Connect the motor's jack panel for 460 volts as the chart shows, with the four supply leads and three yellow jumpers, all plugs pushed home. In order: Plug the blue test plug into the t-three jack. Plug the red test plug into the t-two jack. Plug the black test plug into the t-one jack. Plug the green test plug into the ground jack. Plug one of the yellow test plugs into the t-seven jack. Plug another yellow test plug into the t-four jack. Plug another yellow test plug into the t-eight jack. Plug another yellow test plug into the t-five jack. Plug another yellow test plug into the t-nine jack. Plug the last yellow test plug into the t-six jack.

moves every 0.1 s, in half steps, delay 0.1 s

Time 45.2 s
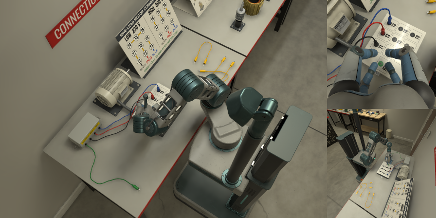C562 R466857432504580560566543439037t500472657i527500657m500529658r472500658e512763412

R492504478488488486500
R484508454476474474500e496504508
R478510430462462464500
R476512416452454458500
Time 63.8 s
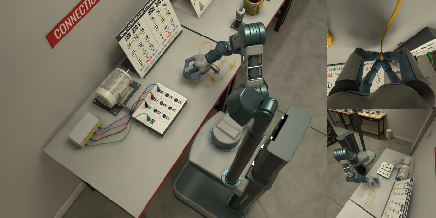C562 R512868495429570494440435454009t500482656i518500655m500510652r490500652e578764470

R412476498486532506500
R414482486490532508500
R422490468490532508500e452488472
R432498452492532510500e456492464
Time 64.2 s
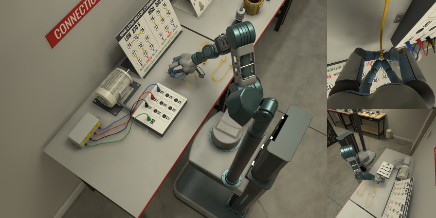C562 R495863495426567503435429473009t500482656i518500655m500510652r489500652e566760468

R450504444494530510500e460496464
R464512444496524508500e462500468
R480516460e470504484
R492520478500504502500e478512502
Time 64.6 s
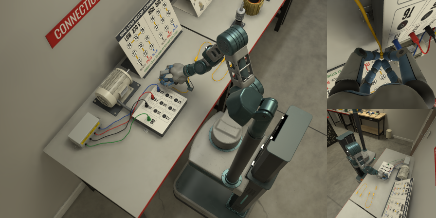C562 R482864484423562516436423491009t500482656i518500655m500510652r490500652e557759461

R496516494t500504498i493500497m500501500r499500500e490512504
Rt500501499i497500499m500505502r495500502
hold
R500500498
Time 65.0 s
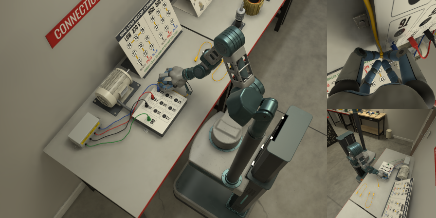C562 R482867482423562517437423492013t500481656i519500656m500513653r487500653e554761461

Rt500502499i497500498m500502501r498500501
Rt500501500i499500500m500503502r497500502
Ri500501500m500504502r496500502
R498504500
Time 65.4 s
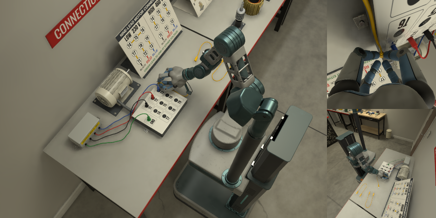C562 R482867482423562517437423492017t500480656i520500656m500516655r484500655e554761461

R498506498t500501500
R498508496t500499500e500506496
R498508496
Ri499500500m500502501r498500501
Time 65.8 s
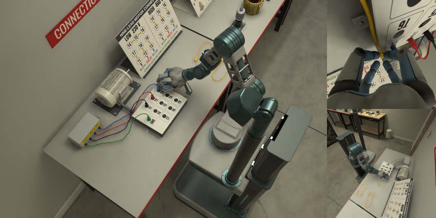C562 R481867482423561517437423492019t500481656i521500656m500518656r481500655e554762461

R500506500i501500500
Rt500499500
hold
hold
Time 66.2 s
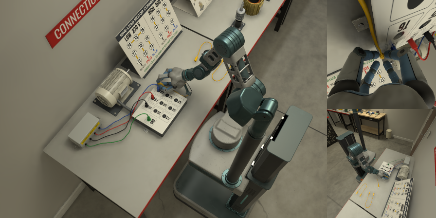C562 R481868482423562517437423492022t500479656i522500657m500520656r480500656e554762461

Rm500501500r499500500
Rt500501500i498500499m500499500r501500500
R502498502t500504499i493500498m500495498r505500498
R504492506500498498500t500507497i488500495m500490495r510500495e516494490
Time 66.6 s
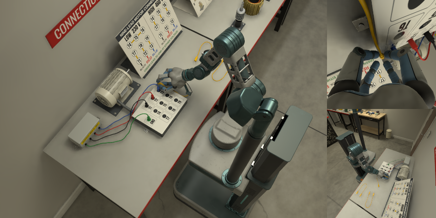C562 R481868482423562517437423492022t500479656i522500656m500520656r480500656e554762461

R510484510502486490500t500508497i488500495m500490495r510500495e534490484
R516478516502474482500e542486486
R520474514504462476500t500508497i488500495m500495498r505500498
R520472508506456472500t500509496i485500493m500493497r507500497
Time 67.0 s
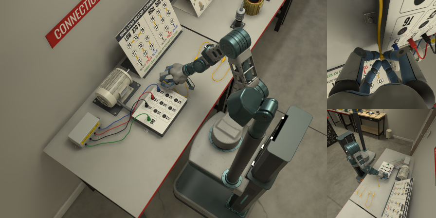C562 R483865484426567510432428485012t500481656i520500656m500511652r488500652e560760459

R518472496508450472500t500511494i482500491m500491495r509500495
R514476486510448472500t500513493i480500488m500489493r511500493
R510478474514448474500t500514493i477500487m500487492r513500492
R508480462516450476500t500515492i475500485m500485490r515500490
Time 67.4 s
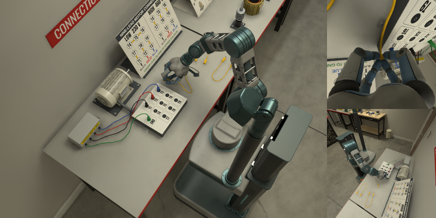C562 R488860482444582489430446453009t500482655i519500656m500510652r490500652e563757457

R506482452516450478500
R502484444518448478500
R500486438522448480500
R500486434524450480500
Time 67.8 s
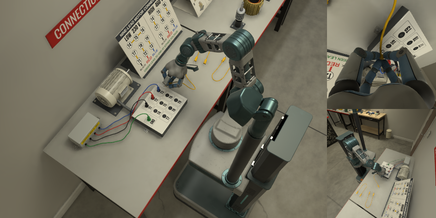C562 R490856471463591483446464423008t500482655i519500656m500509651r491500651e561755451

R500488432526452478500
R498490432528454478500
R496492434530456478500
R498494436532458476500
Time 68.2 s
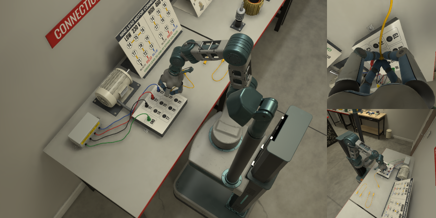C562 R491854458482598492473488405008t500482655i519500656m500509651r491500651e560752443

R494498438534460476500
R492502440536460474500
R490506444536462472500
R488510446538466472500
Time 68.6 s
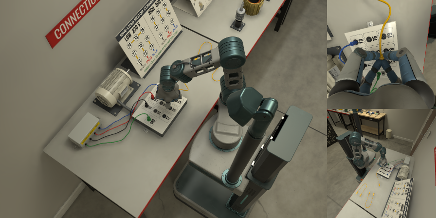C562 R490854446499599514503514401008t500482655i519500656m500509651r491500651e553751439

R486516450538468470500
R482520452540468470500
R480524456540470468500
R480526460540474468500
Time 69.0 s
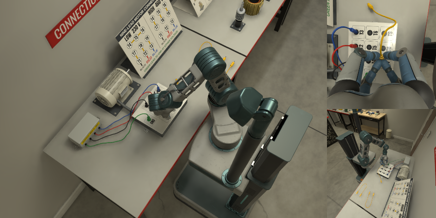C562 R487857436513590542531536412008t500482655i519500656m500509651r491500651e533753430

R480526468536480474500
R484522478528484480500t500513494i478500488m500488493r511500493
R492514490516490488500t500509496i483500491m500493496r507500496
hold
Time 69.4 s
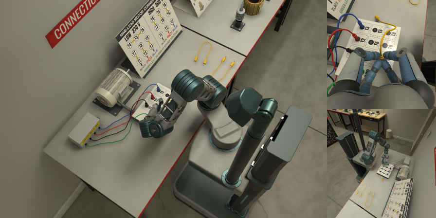C562 R484861431521574563550547427008t500482655i519500656m500509652r491500651e512761411

R500500500500500500500t500510495
Rt500505498i490500495m500499500r501500500
R500500500
hold
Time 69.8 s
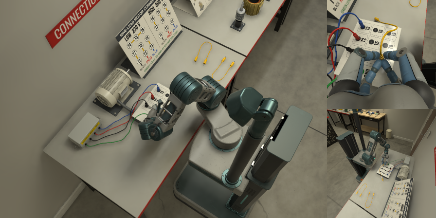C562 R484861431522574564550548428010t500481656i519500656m500511653r489500652e510762409

hold
R498506500504506504500
R498512502508512508500
R498514500506508506500
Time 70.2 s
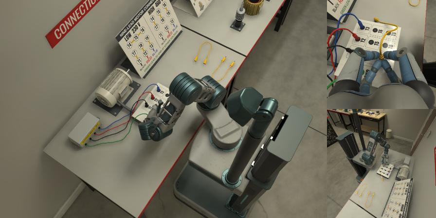C562 R484862431522573564549549428011t500481656i519500656m500511653r489500653e509763408

R500512500
R500510500
R500508502
R500508500
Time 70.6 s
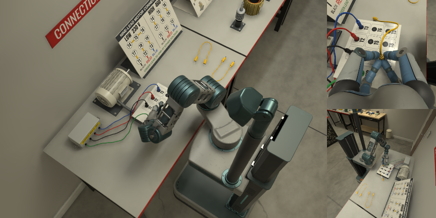C562 R483865431522572566545552428011t500481656i519500656m500511653r489500653e508765407

R502510500
R500508500t500507497i488500494m500497498r503500498
Rt500509496i485500492m500494496r506500496
Rt500511495i482500491m500491495r509500495
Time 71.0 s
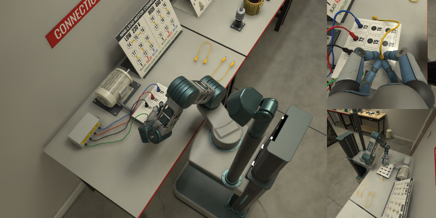C562 R484866431522572566545552428011t500481656i519500656m500511653r489500653e507765406

Rt500512494i480500489m500489493r511500493
Rt500517491i473500484m500483489r517500489
R500504500498500502500t500521487i467500477m500477483r522500483e508506504
R500510500494500504500t500521487m500477483r523500483
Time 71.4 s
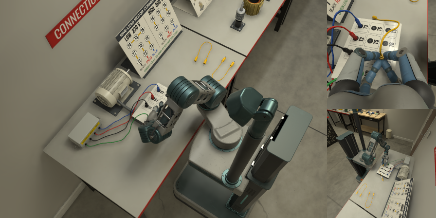C562 R483866431522572566545552427008t500482656i519500656m500509652r491500651e507766406

R500512502490500504500i467500477
R500514502486500504500
R500516502486500506500
R500516500488502506500
